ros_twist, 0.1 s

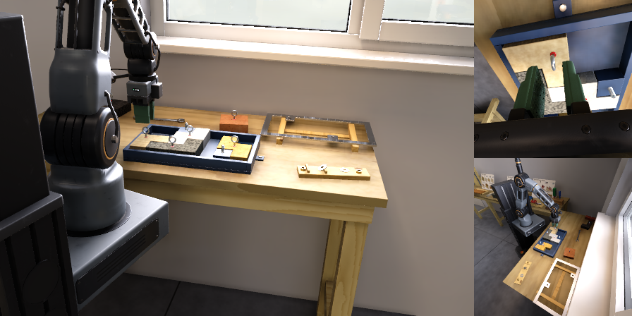R 416 131 100, 0 -1 -100, 96 29 0, 24. Base. Camera -496 -576 497, 83 39 -41, 44 -90 4

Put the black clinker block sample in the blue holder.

twist: {linear: {x: -0.001, y: 0.000, z: 0.077}, angular: {x: 0.00, y: 0.00, z: 0.00}}
gripper: {position: 0.024}
cmd_vel: {linear: {x: 0.000, y: 0.000}, angular: {z: 0.00}}
